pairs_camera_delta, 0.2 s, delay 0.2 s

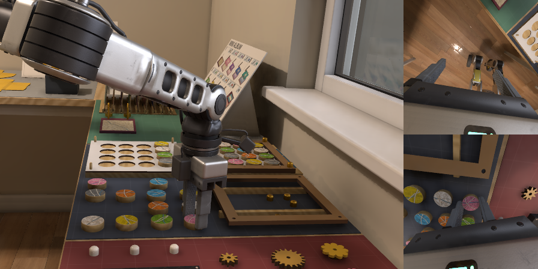R -12 144 827, -7 96 27, 49 27 -83, 36. L -466 -243 1232, -7 96 27, 62 26 -74, 110. Base. Camera 384, 7 -96 -27

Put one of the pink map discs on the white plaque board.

R: position x=-6 y=-37 z=+15 rotation rx=+0.8 ry=-7.1 rz=-2.4 grip=-36 | base forward=+0 left=+0 turn_left=+0.0
